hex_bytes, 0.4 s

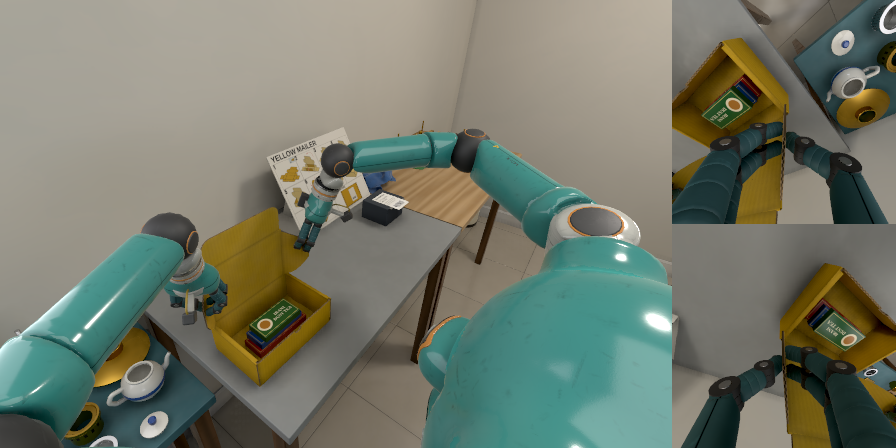R -75 497 683, -36 93 1, 0 1 -100, 0, tips 0 -7 144, 12 7 146, -12 7 146. L -247 498 473, -8 93 35, -98 -1 -20, 0, tips 0 7 143, 12 -7 145, -12 -7 145. Base. Camera 679, 1 54 84, 100 -2 0

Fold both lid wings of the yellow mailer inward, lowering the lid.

7EC8FC81595B7B9B2FFFF8008008008008008008008008007F370E81169F7B34C2FFF800800800800800800800800800800800800
